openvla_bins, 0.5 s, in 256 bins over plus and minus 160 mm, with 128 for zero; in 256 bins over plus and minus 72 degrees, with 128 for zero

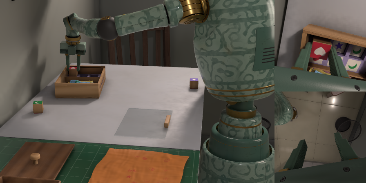R 462 -303 2375, 0 94 33, -22 -33 92, 58. L -292 -108 2081, -5 92 39, 100 6 -2, 35. Base. Camera 650, 0 -94 -33

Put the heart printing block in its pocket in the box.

128 128 128 128 128 128 134 131 130 128 134 126 134 55 128 128 128
